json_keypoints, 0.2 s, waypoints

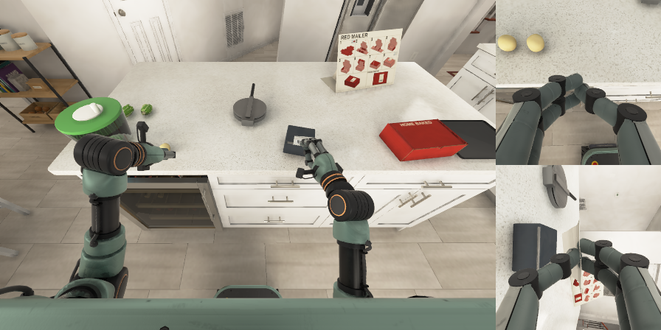R 536 -188 190, 97 18 -18, 17 4 98, 0, tips 0 -5 144, 12 7 146, -12 7 146. L 517 263 172, 66 -5 -75, -7 -100 1, 0, tips 0 4 145, 12 -4 146, -12 -4 146. Base. Head 0 52. Camera 128 0 613, 62 0 -79, 0 -100 0
{"right": {"points": [420.0, -209.9, 211.8, 534.3, -188.2, 180.6, 537.7, -187.4, 200.3], "thumb": [0.0, -4.9, 144.0], "index": [11.5, 7.0, 145.8], "middle": [-11.5, 6.6, 146.1]}, "left": {"points": [437.5, 269.0, 261.8, 516.5, 253.2, 172.4, 517.8, 273.1, 172.2], "thumb": [0.0, 4.4, 144.6], "index": [11.5, -3.5, 146.2], "middle": [-11.5, -3.8, 146.1]}, "base": [0.0, 0.0, 0.000], "head": [-0.001, 0.906]}

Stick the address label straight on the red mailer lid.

{"right": {"points": [437.9, -225.5, 223.2, 548.9, -191.0, 191.9, 552.3, -189.9, 211.7], "thumb": [0.0, 11.2, 135.0], "index": [11.5, -7.8, 138.0], "middle": [-11.5, -9.3, 138.2]}, "left": {"points": [437.2, 269.8, 261.7, 516.3, 254.0, 172.3, 517.6, 274.0, 172.1], "thumb": [0.0, 2.5, 144.3], "index": [11.5, -2.5, 145.3], "middle": [-11.5, -2.9, 146.0]}, "base": [-0.1, 0.0, 0.000]}
